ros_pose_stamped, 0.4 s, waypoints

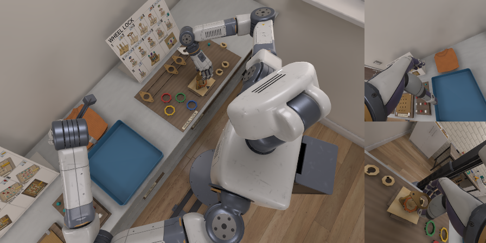R 313 -409 966, 2 7 -100, -96 30 0, 49, tips 14 15 125, 21 78 125, 4 79 125, -13 72 122, -28 75 109. L 586 145 1243, 0 0 -100, -100 0 0, 96, tips 15 12 123, 21 -106 124, 4 -106 125, -13 -107 122, -28 -104 102. Base. Camera 176 182 1880, 15 -30 -94, -94 -35 -3
right_pose: {position: {x: 0.3129, y: -0.4086, z: 0.9662}, orientation: {x: -0.593, y: 0.804, z: 0.024, w: 0.030}}
right_gripper: {position: 0.0488}
right_thumb: {thumb_x: 0.0143, thumb_y: 0.0149, thumb_z: 0.1248}
right_index: {index_x: 0.0208, index_y: 0.0784, index_z: 0.1254}
right_middle: {middle_x: 0.0037, middle_y: 0.0790, middle_z: 0.1249}
right_ring: {ring_x: -0.0126, ring_y: 0.0725, ring_z: 0.1216}
right_little: {little_x: -0.0279, little_y: 0.0747, little_z: 0.1089}
left_pose: {position: {x: 0.5865, y: 0.1446, z: 1.2428}, orientation: {x: 0.707, y: -0.707, z: 0.000, w: 0.000}}
left_gripper: {position: 0.0960}
left_thumb: {thumb_x: 0.0151, thumb_y: 0.0120, thumb_z: 0.1231}
left_index: {index_x: 0.0211, index_y: -0.1057, index_z: 0.1242}
left_middle: {middle_x: 0.0040, middle_y: -0.1062, middle_z: 0.1253}
left_ring: {ring_x: -0.0125, ring_y: -0.1069, ring_z: 0.1215}
left_little: {little_x: -0.0281, little_y: -0.1044, little_z: 0.1022}
base: {forward: 0.0000, left: 0.0000, turn_left: 0.000}

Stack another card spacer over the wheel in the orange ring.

right_pose: {position: {x: 0.3123, y: -0.4093, z: 0.9613}, orientation: {x: -0.590, y: 0.807, z: 0.020, w: 0.035}}
right_gripper: {position: 0.0337}
right_thumb: {thumb_x: 0.0149, thumb_y: 0.0226, thumb_z: 0.1238}
right_index: {index_x: 0.0205, index_y: 0.0742, index_z: 0.1250}
right_middle: {middle_x: 0.0039, middle_y: 0.0762, middle_z: 0.1244}
right_little: {little_x: -0.0278, little_y: 0.0754, little_z: 0.1089}
left_pose: {position: {x: 0.5864, y: 0.1447, z: 1.2428}, orientation: {x: 0.707, y: -0.707, z: 0.000, w: 0.000}}
